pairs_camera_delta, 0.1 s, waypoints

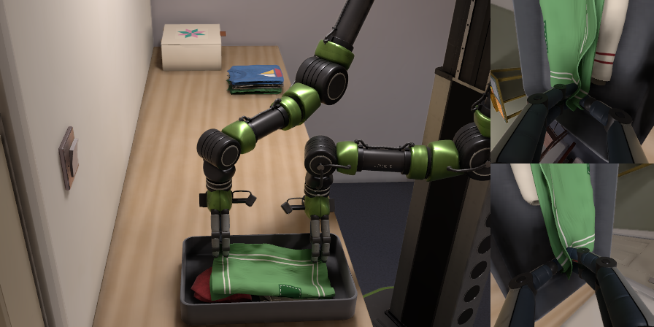R -56 199 1296, 3 99 -13, 7 -13 -99, 0, tips 0 -15 143, 12 -2 144, -12 -3 145. L 171 215 1324, 3 99 -13, -7 13 99, 0, tips 0 12 144, 12 0 146, -12 -1 145. Base. Camera 914, 1 -86 -51

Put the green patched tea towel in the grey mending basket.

R: position x=+0 y=+0 z=+0 thumb thumb_x=+0 thumb_y=+17 thumb_z=-8 index index_x=+0 index_y=-10 index_z=-7 middle middle_x=+0 middle_y=-10 middle_z=-7 | L: position x=+0 y=+0 z=+0 grip=+1 thumb thumb_x=+0 thumb_y=-18 thumb_z=-9 index index_x=+0 index_y=+14 index_z=-9 middle middle_x=+0 middle_y=+12 middle_z=-7 | base forward=+0 left=+0 turn_left=+0.0
